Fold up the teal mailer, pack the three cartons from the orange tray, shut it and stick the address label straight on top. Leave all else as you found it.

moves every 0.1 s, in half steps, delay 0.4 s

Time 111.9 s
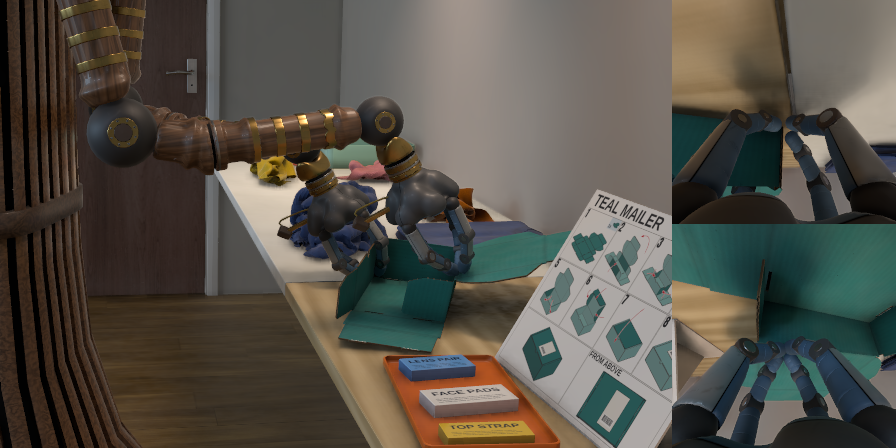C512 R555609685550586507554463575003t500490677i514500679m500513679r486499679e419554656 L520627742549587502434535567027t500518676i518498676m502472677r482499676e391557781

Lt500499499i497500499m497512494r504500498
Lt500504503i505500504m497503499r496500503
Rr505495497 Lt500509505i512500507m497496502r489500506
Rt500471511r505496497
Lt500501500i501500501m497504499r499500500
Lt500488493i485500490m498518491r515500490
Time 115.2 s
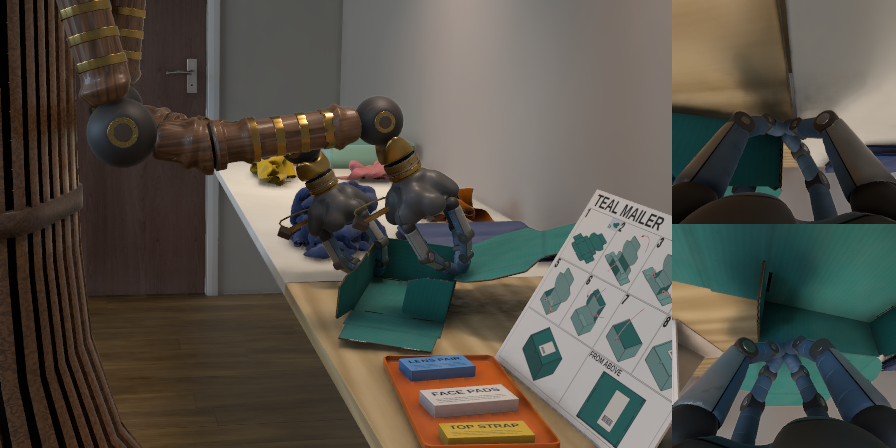C512 R555609685550586507554463575004t500490677i514500680m500513679r487500679e419554656 L521627742550587502434536566016t500511673i509499671m503475675r489499672e391557781

Lt500482490i476501485m498526486r524500485
Lt500483489i476501484m498528484r524500484
Lt500490493i485500490m497523486r515500489
Rr504500498 Lt500496497i494500496m497515492r507500495
Lt500502501i502499501m497506497r499500500
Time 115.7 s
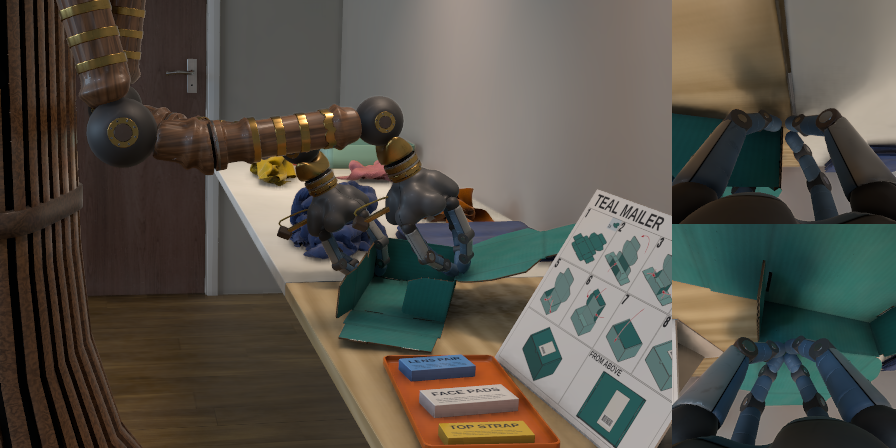C512 R555609685550586507554463575004t500490677i514500680m500513679r487500679e419554656 L521627742550587502434536566020t500513674i513499673m502473676r487499673e390557781

Rt500470512 Lt500508504i511499505m497497501r490500505
Lt500508504i512499506m497496502r490499505
Lt500505503i507500504m497499501r493500504
Lt500493496i490500495m498513495r510500495
Rr504501499 Lt500483490i476501485m498525486r523501485
Lt500482489i475501484m498528484r525500484
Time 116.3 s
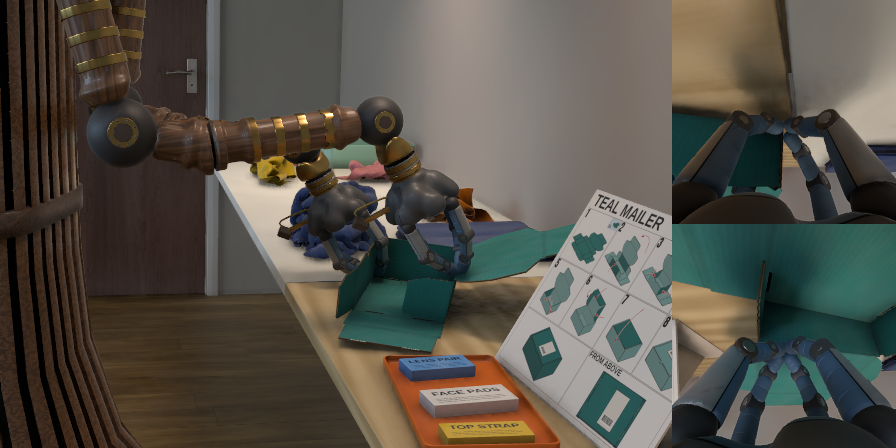C512 R555609685550586507554463575004t500490677i514500680m500513679r487500678e419554656 L521627742550587502434536566022t500515675i515498674m503473676r485499674e391557781

Lt500490494i485500491m498524487r516500490
Lt500497498i495500497m497515493r507500496
Rr503500498 L497504503502502501500t500503501i503500502m497506497r498500501
R496530501t500471511 L500504500504506507500t500508504i511499506m497497501r490500505
R492530502 L502504500507512513500t500508504i512499506m497497501r489499505
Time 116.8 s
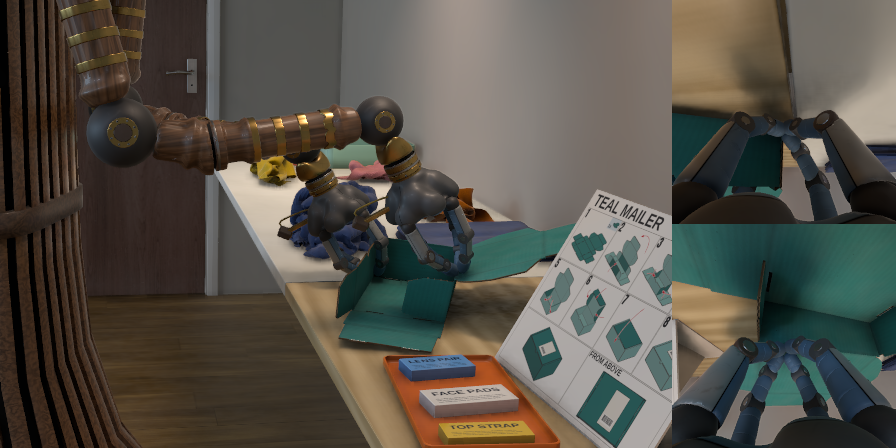C512 R555609685550586507554463575004t500490677i514500680m500513679r488500679e419554656 L521627742550587502434536566015t500510672i509499670m503475675r490499671e390557781

R490530502 L504504499508514515500t500505503i509500504m498497502r492499504
R486528503r503499499 L505502497508514517500t500493496i492501495m498511495r509500495
R482528504t500472511 L505502497508514517500t500484491i477501486m499523488r523501486
R482526504t500473511 L505502497508514517500t500482489i474501483m500527484r526501483
R486516503t500508497r498500501 L501504498508514519500t500489493i482500489m500521488r520500487
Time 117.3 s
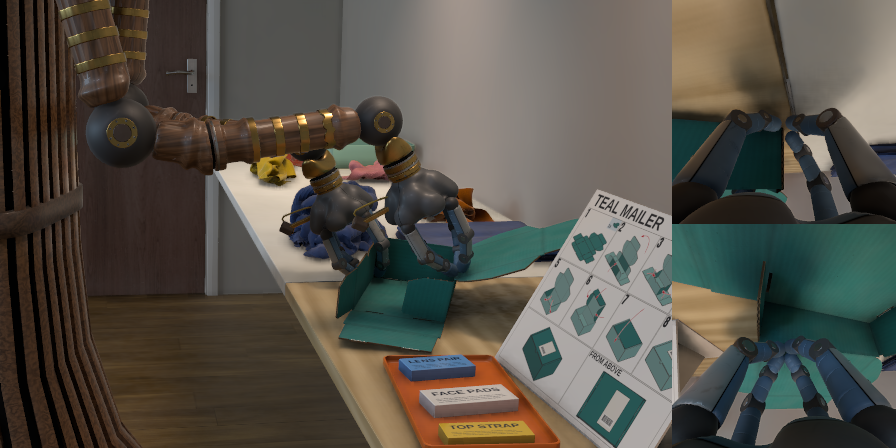C512 R554609685550586507554463575005t500489677i514500680m500513679r487501678e418554656 L521628742544590503436529571026t500518677i519498676m501472676r481499676e394557780

R486516503t500520493r498499501 L501502498506512517500t500496497i490500494m500512494r512499493
R486516503t500520492r498499501 L500500498504508509500t500495497r512498492
R488512503t500511495m503497500r498501501
Rt500505498r498502501 Lt500491495i486501491m500513493r515498490
Rm503498500r498502501 Lt500493497i489501494m500510495r513498493
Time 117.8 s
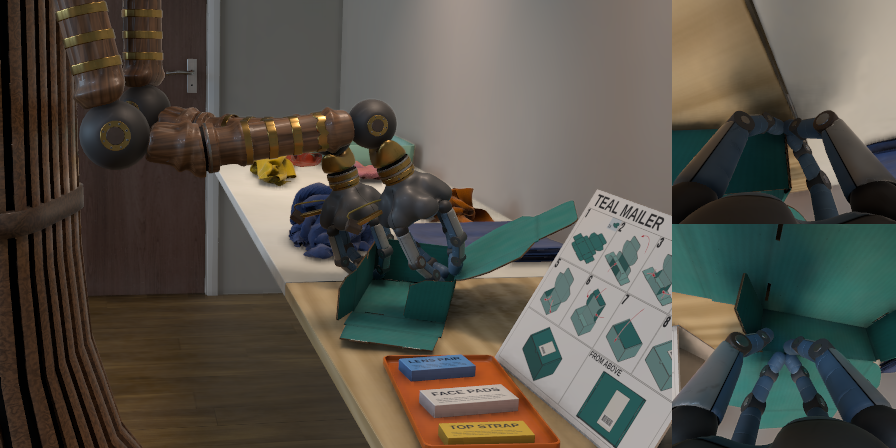C512 R551611685549587507554463575025t500470685i513500679m498514679r489500678e415555658 L522628741530595504443514581009t500510672i511499672m500481672r487502673e405558780

Rm504498499 Lt500492495i486501491m500513493r515498490
Rt500501500 Lt500490494i484501489m500516491r518498488
R497504503 L500500500t500495497i491501494m500509496r511498493
R495488503m500499499 L500502500
R488476501 L498504500
R480466494499504506500m499500500 L498504500
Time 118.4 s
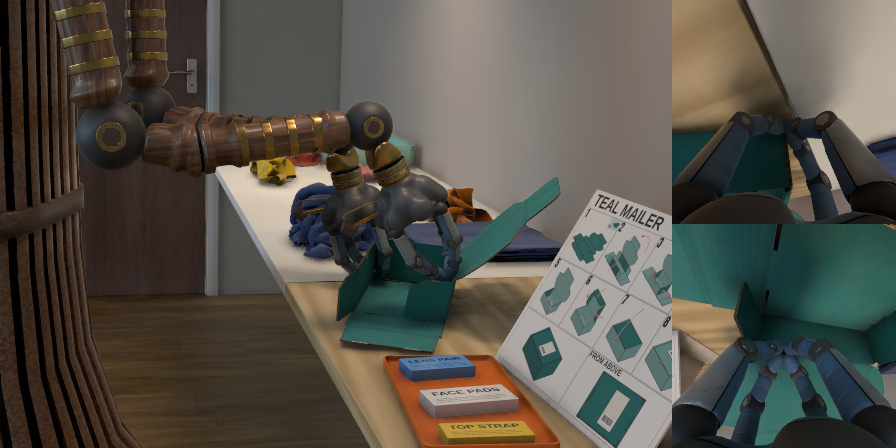C512 R550612685549587507555463575009t500486679i513500679m498514680r487500679e413555659 L522628741527596505445512582010t500510674i511499673m500481673r487502673e407558780

R477464489501508512500r501500500 L498504500
R484480483501514520500r501499500
R493496477500518527500
R496502476501518529500
R495500477502518528500
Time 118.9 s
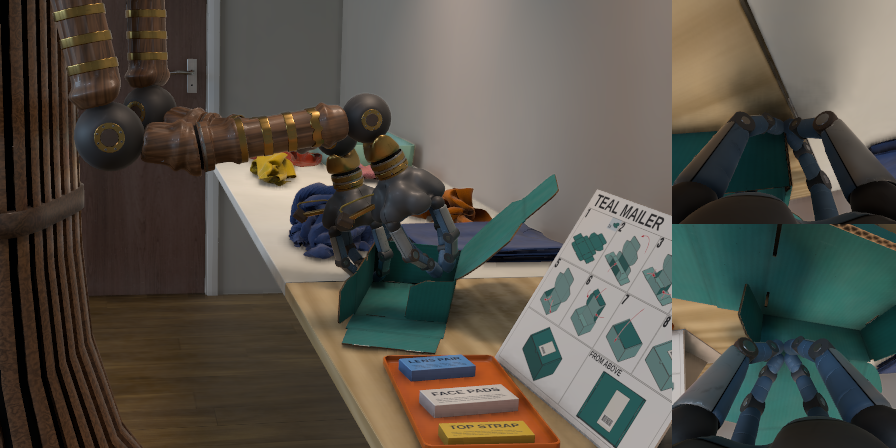C512 R547608685547588506557465574007t500486679i513500679m501513679r486501679e413555659 L522629741527596505445512582009t500510674i511499673m500481673r487502673e407558780

R494498475501520529500
R493498479500518527500 L496500501
R495498489502510516500
hold
hold
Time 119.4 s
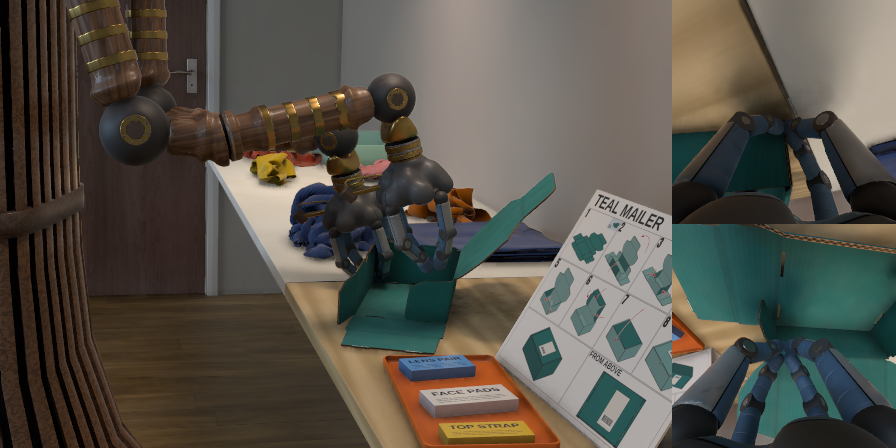C512 R544606679526596502574478564008t500486679i513500679m500513679r486500679e425552654 L522630741527596505445512582009t500510674i511499673m500481673r487502673e407558780

hold
R498500500
hold
R498500500
L499500502
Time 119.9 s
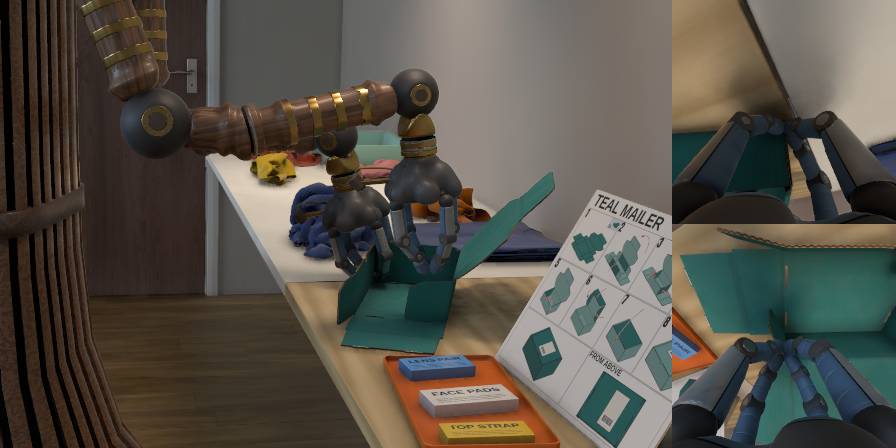C512 R543606676514599501581488557008t500486679i513500679m500513679r486500679e432549652 L522630741527596505445512582009t500510674i511499673m500481673r487502673e407558780

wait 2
R498500500498498500500
R499502496497486505500
R502504489497474507500
R501508487499470504500
R498512492500472502500
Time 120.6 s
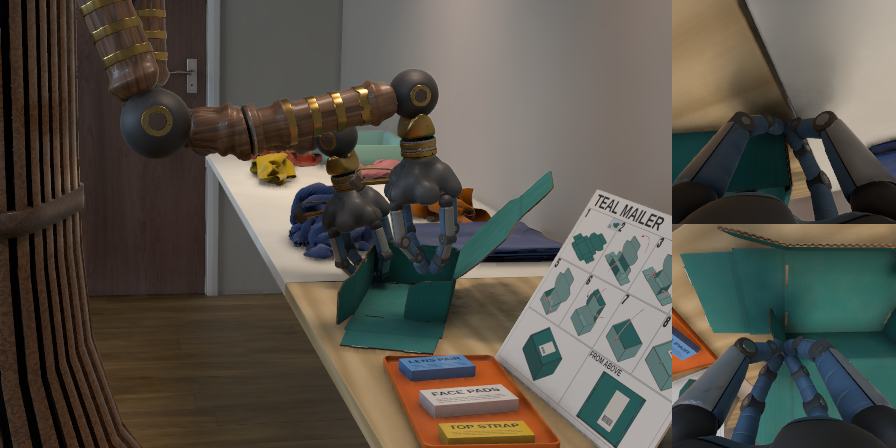C512 R543606676514599501581488557008t500486679i513500679m500513679r486500679e432549652 L522630741527596505445512582009t500510674i511499673m500481673r487502673e407558780

R499514494500482500500 Lt500493495i487501491m500511493r514498491
R498512499 Lt500491494i485501490m500514492r517498489
R496512501 Lt500495496i490501493m500508495r511498493
R496512501 Lt500495497i491501494m500508496
R492512502
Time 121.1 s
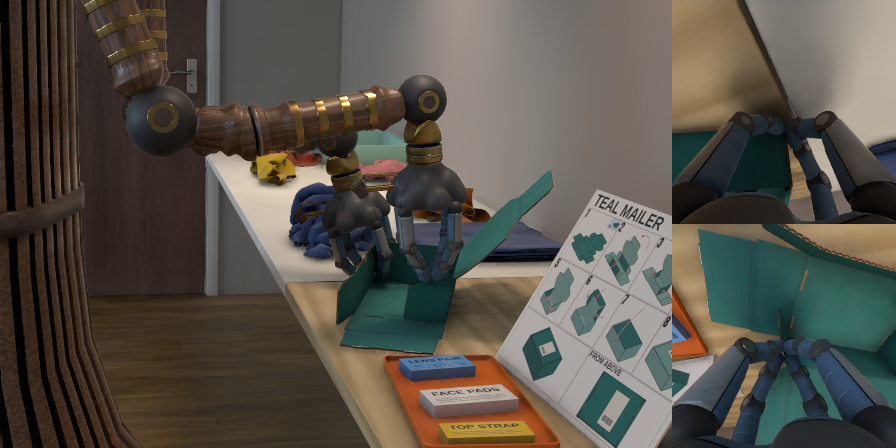C512 R543609673510599502566492574008t500486679i513500679m500513679r486500679e434548650 L522630741527596505445512582009t500510674i511499673m500481673r487502673e407558780

R488516503t500501500
R486518503t500501499
R486516501i499499499m499498499
R490506500 Lt500494496i489501493m500510495r513498492
Rm498497498r501500499 Lt500495497i490501494m500508496r511498493
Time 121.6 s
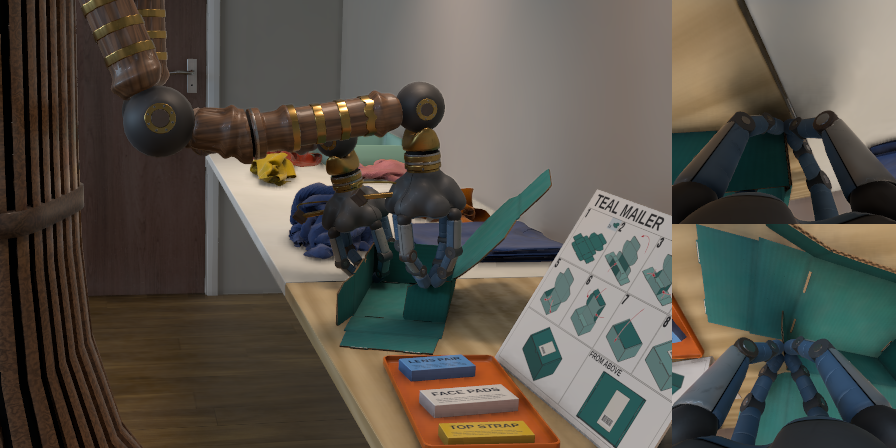C512 R543612673511599502565491575008t500487679i513501679m501514679r487500679e434548650 L522630741527596505445512582010t500510673i511499673m500481673r487502673e407558780

hold
Rt500501500i498498499
Rt500503498i495499497m499494496r505500497
R498504500500502500500t500510494i484499491m499483490r516500491
R498506500500504500500t500517489i475499483m499474483r525500483
R498508500500506500500t500519488i472499481m499472481r527500481
R496510501500506500500i473499482r526500482
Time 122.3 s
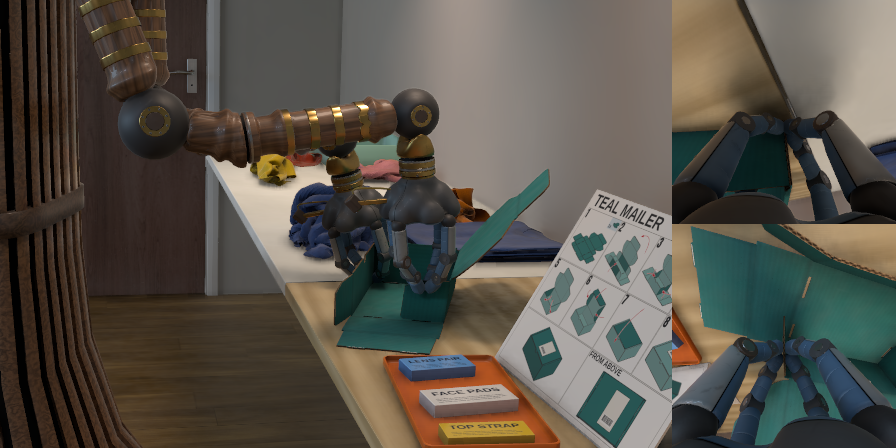C512 R541614674510599502565491575008t500487679i513501679m501514679r487500679e431549651 L522630741527596505445511582010t500510673i511499673m501481673r487502673e407558780

R495514503500508500500r525500483
R494518508500512498500t500517489
R492522508499516494500r526500482
R488526511500518490500 Lt500492495i488501491m500512493r514498491
R488528511499520488500 Lt500494496i489501492m500510494r512498492
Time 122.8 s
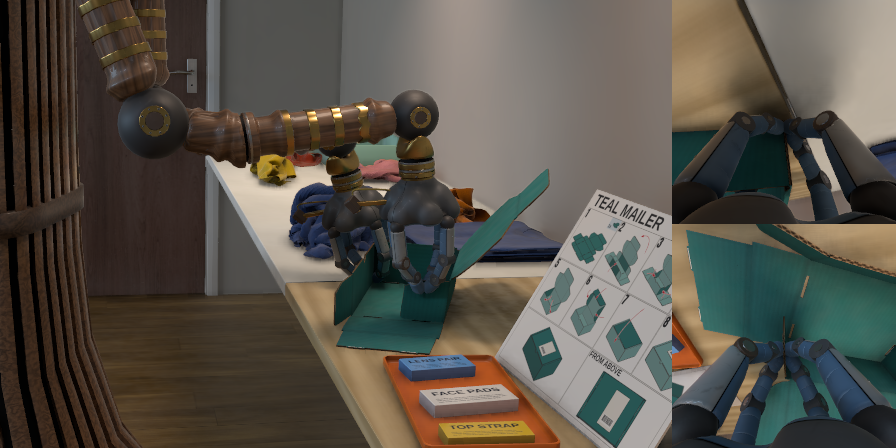C512 R541615674511599502569491572004t500489677i511501677m501512678r490500677e431549651 L522630741527596505445512582010t500510673i511499673m500481673r487502673e407558780

R490528509497518488500 Lt500495497i491501494m500509496r511498493
R496524507498510492500 Lt500494496i489501493m500510495r512498492
R499522502500504498500 Lt500492495i486501491m500513493r515498490
Lt500495497i490501493m499509495r511498493
L500498500
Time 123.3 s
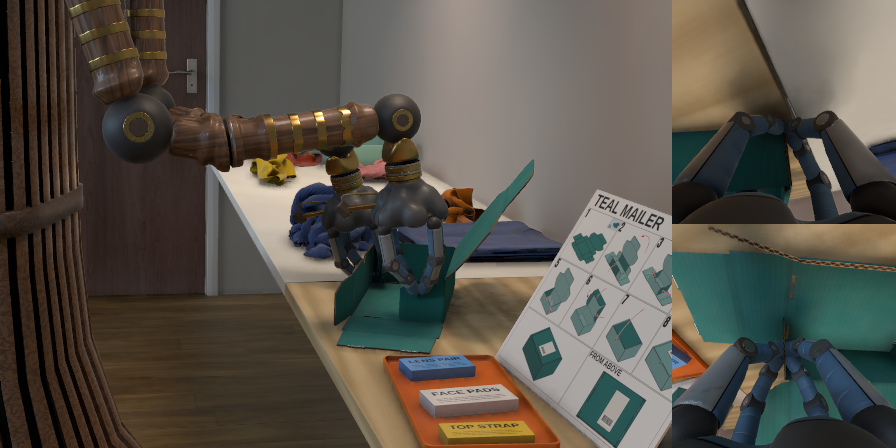C512 R539616676519598499578485561003t500489677i511501677m501512677r490500677e425552654 L522630741527596505445512582009t500510673i511499673m500481673r487502673e407558780

R499522502500504502500
R502522510500516502500
R505522519500528500500
R508522525500534500500
R509522521500532502500
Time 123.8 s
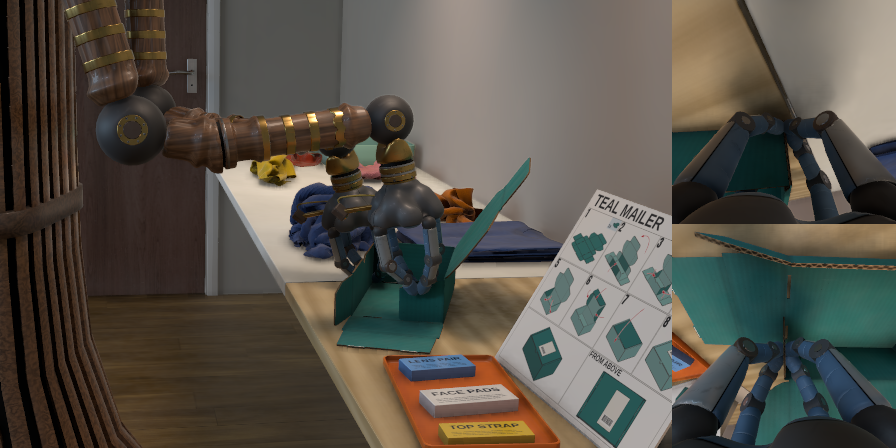C512 R539617677521598498580484558003t500489677i511501677m501512677r490500677e422553656 L522630741527596505445512582010t500510673i511499673m501481673r487502673e407558780

R501522506500506502500
R493522487500480500500i474498482
R489520480500468500500
R491520479500470502500
R495520487500482502500
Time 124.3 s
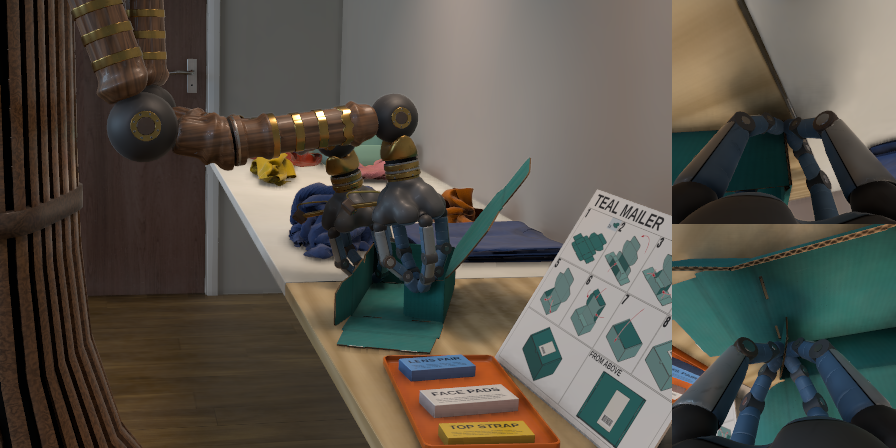C512 R540617681520598493591484537002t500489677i511502677m500511677r489498677e427551657 L522630741527596505445511582010t500510673i511499673m501481673r487502673e408558780

hold
hold
R498518499t500513492i480499487m500480487r520501487
R498514499t500504497i493500496m500493496r507500496
R498510499t500499500i501500500m500501500r499500500
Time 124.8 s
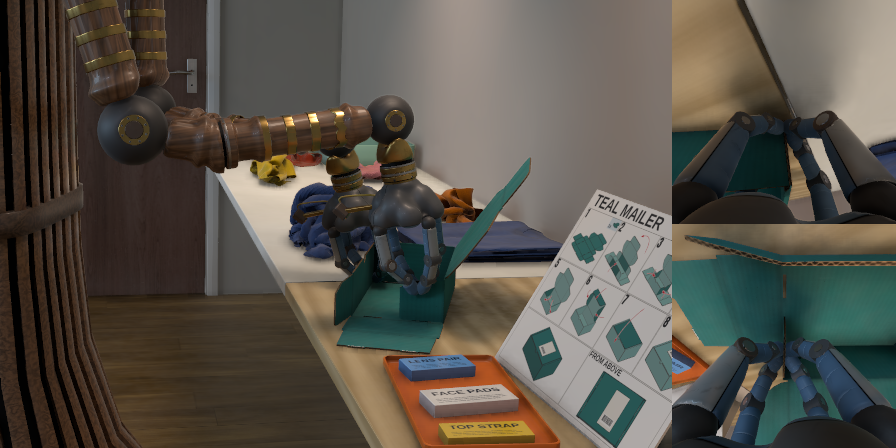C512 R539617678522598497581484556002t500489677i511501677m501511677r490499677e423552656 L522630741527596505445512582010t500510673i511499673m501481673r487502673e407558780

R496508499t500499500i501500500r499500500
R494504501t500498500i501500500m500501500r498500500
R494494501i501500499m500501499
R494482501r499500499e504496491
R496472501e508496490
R498462500
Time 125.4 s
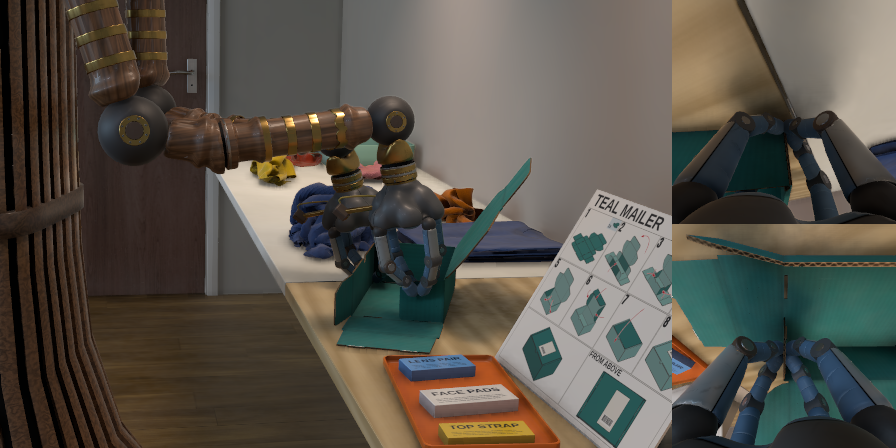C512 R539617677521598497581484556007t500487678i514502678m501514678r488499678e422553656 L522630741527596505445511582009t500510673i511499673m501481673r487502673e407558780

R499452504t500500499
R502444518500500502500t500499501i501499501m499500501r499500501
R507444537499500506500t500498501i502499501m499502501r497501501
R512464567500500508500t500497501i502499501m499502501r497501501
R518490592500500510500t500498501i502499501m500502501r497501501
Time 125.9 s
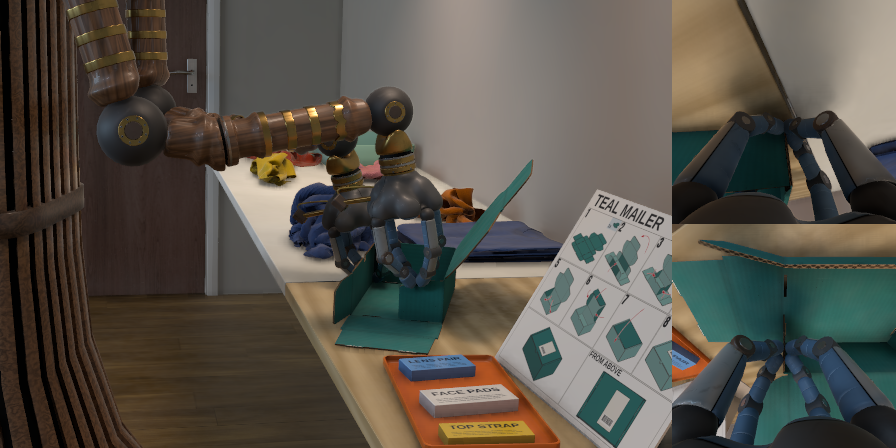C512 R538612678521598497581484556010t500486677i515502677m501515677r486499677e422553655 L522630741527596505445511582009t500510673i511499673m501481673r487502673e407558780

R517500601501500512500
R518498603503498512500r499500501
R518498603503498512500
R517498601502500510500m500501500
R519498600502500510500
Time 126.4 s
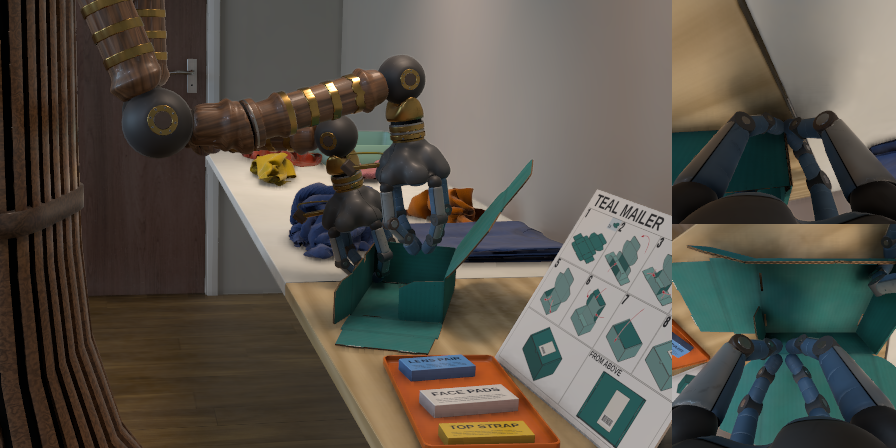C512 R541602692515599497582489556014t500483678i516501678m500516678r483500678e434548656 L522630741527596505445511582009t500510673i511499673m501481673r487502673e407558780

R518502596504500509500
R514512579504500507500
R507522556503500505500
R502516528
hold
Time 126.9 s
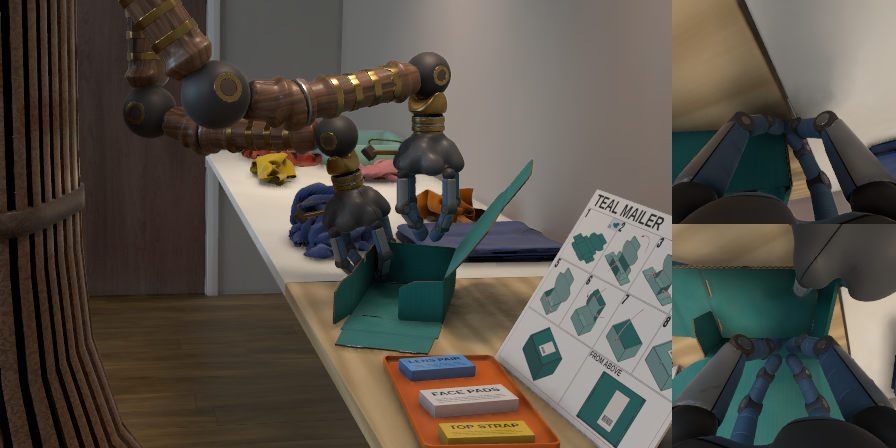C512 R547602720504600498583498556016t500483679i517500679m500517679r482500679e455537667 L522630741527596505445511582010t500510673i511499673m501481673r487502673e407558780

hold
hold
hold
hold
R500498498
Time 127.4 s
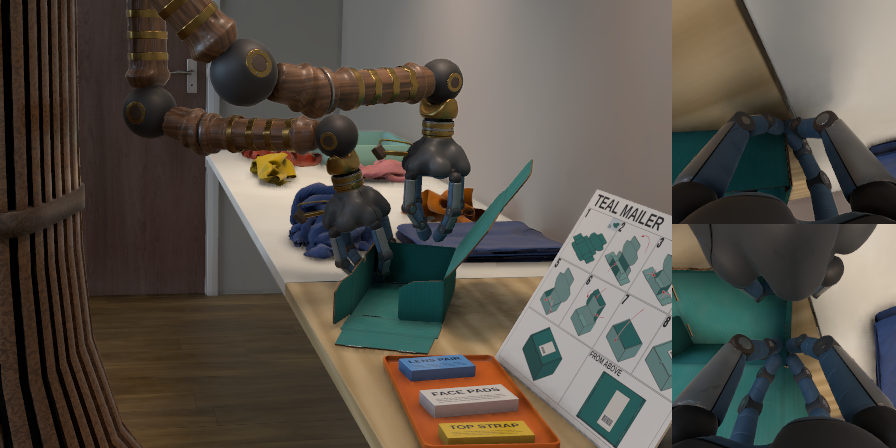C512 R549605734499600499583501556016t500483679i517500679m500518679r482500679e463530675 L522630741527596505445512582009t500510673i511499673m501481673r487502673e407558780

R499498496
hold
hold
hold
R497500497504500499500t500505500i495500500m500496500r505500500
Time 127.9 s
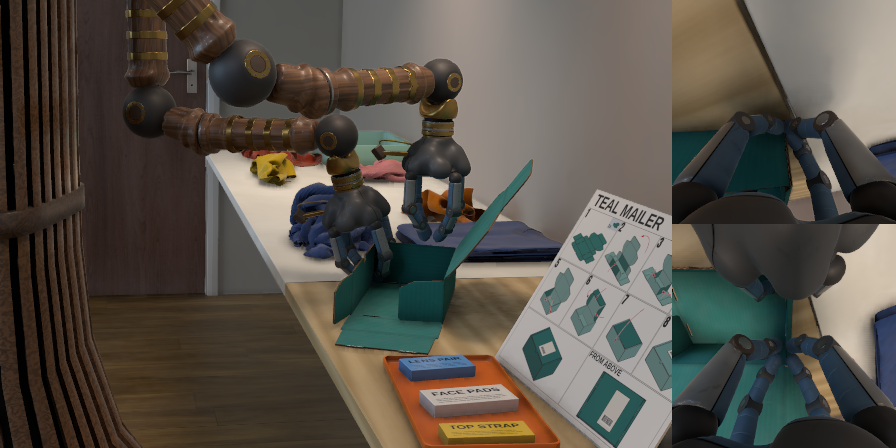C512 R550605733500600500583500556016t500483679i517500679m500518679r482500679e463530675 L522630741527596505445512582009t500510673i511499673m501481673r487502673e407558780

R495502495508502498500
R495504495t500505500m500495500r505500500
R495508497t500502499i497500499m500497499r503500499
R498508499t500506496i491500495m500491495r509500495
R498508500t500501500i499500500m500498500r501500500
R498508500
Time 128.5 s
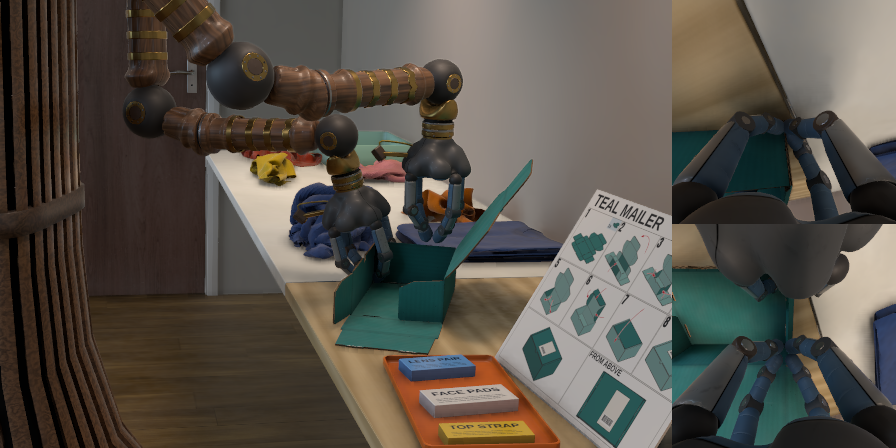C512 R549606733500600503583498555010t500486679i514500679m500516679r485500679e461531674 L522630741527596505445512582009t500510673i511499673m501481673r487502673e407558780

R498510500
R498512499
R497518497
R497522497 Lt500494496i489501493m499510495r513498492
R497524497t500501499r502500499 Lt500492495i486501491m499513493r516498490
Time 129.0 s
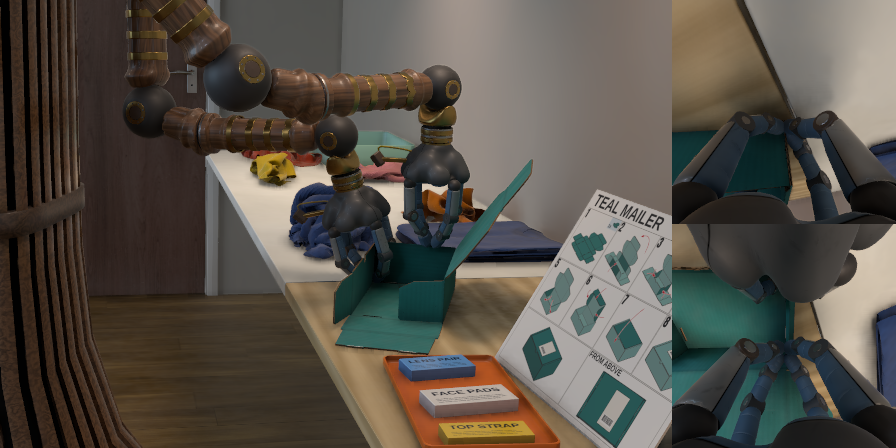C512 R549608732501600503583498555006t500488679i512500679m500513679r487500679e461532674 L522630741527596505445512582009t500510673i511499673m501481673r487502673e407558780

Lt500490493i483501488m499516490r518498487
Ri500503501 Lt500489493i482501487m499518489r520498486
hold
Rm502502501
R495524495i500504501
